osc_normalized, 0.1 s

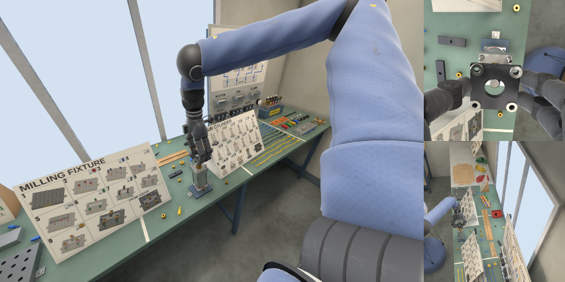R 582 -217 240, 0 -1 -100, -99 -12 0, 54, tips 0 -39 176, 15 38 178, -15 38 178. Base. Camera 133 -48 634, 73 -39 -57, -47 -88 0

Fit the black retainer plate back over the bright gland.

[0.001, -0.001, -0.046, 0.000, 0.000, 0.000, 0.48, 0.000, 0.000, 0.000, 0.000, 0.000, 0.000, 0.000, 0.000, 0.000, 0.000, 0.000, 0.000]
